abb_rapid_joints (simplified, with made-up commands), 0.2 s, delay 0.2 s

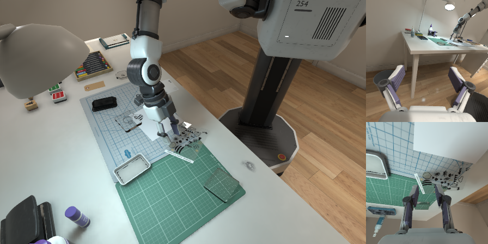R joints 131 37 91 -6 -36 -92, 570 -420 59, 13 31 -94, -93 38 0, 39. L joints 100 36 62 71 -91 44, 637 367 89, 34 -94 -7, -93 -35 14, 96. Torso joints 554. Camera 934 -298 532, -66 -15 -73, -21 98 -1
T_ROB_R: MoveAbsJ [130.8,36.7,91.0,-5.8,-36.0,-92.0], v10, fine, tool0;
T_ROB_R: g_MoveTo 38.9;
T_ROB_L: MoveAbsJ [100.2,36.0,61.9,71.5,-91.4,44.3], v10, fine, tool0;
T_ROB_L: g_MoveTo 96.0;
Set_torso [554.2];

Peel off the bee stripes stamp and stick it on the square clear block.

T_ROB_R: MoveAbsJ [124.8,31.3,88.0,6.8,-37.4,-107.4], v300, fine, tool0;
T_ROB_L: MoveAbsJ [100.2,36.0,61.9,71.4,-91.4,44.3], v10, fine, tool0;
